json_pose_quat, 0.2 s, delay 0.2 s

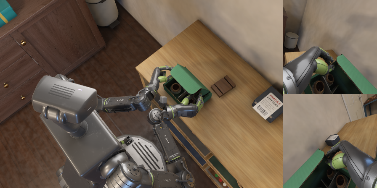R 497 -87 142, 88 32 -35, 37 -93 7, 1, tips 17 37 124, 24 55 126, 7 52 125, -10 43 56, -22 41 51. L 494 76 138, 89 -29 -35, -33 -94 -7, 0, tips 17 -38 124, 25 -55 126, 7 -52 125, -10 -43 56, -22 -42 51. Base. Camera 129 -442 1450, 13 37 -92, 78 -61 -14
{"right": {"position": [0.497, -0.087, 0.142], "rotation": [0.079, -0.803, -0.172, -0.565], "gripper": 0.001, "thumb": [0.017, 0.037, 0.124], "index": [0.024, 0.055, 0.126], "middle": [0.007, 0.052, 0.125], "ring": [-0.010, 0.043, 0.056], "little": [-0.022, 0.041, 0.051]}, "left": {"position": [0.494, 0.076, 0.138], "rotation": [0.068, 0.805, -0.159, 0.568], "gripper": 0.000, "thumb": [0.017, -0.038, 0.124], "index": [0.025, -0.055, 0.126], "middle": [0.007, -0.052, 0.125], "ring": [-0.010, -0.043, 0.056], "little": [-0.022, -0.042, 0.051]}, "base": [0.000, 0.000, 0.000]}

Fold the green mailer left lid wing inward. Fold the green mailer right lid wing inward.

{"right": {"position": [0.482, -0.080, 0.116], "rotation": [0.080, -0.777, -0.194, -0.593], "gripper": 0.000, "thumb": [0.016, 0.050, 0.120], "index": [0.022, 0.045, 0.123], "middle": [0.006, 0.045, 0.121]}, "left": {"position": [0.479, 0.072, 0.110], "rotation": [0.067, 0.781, -0.176, 0.596], "thumb": [0.016, -0.051, 0.119], "index": [0.022, -0.046, 0.123], "middle": [0.006, -0.044, 0.121], "ring": [-0.011, -0.043, 0.056]}}
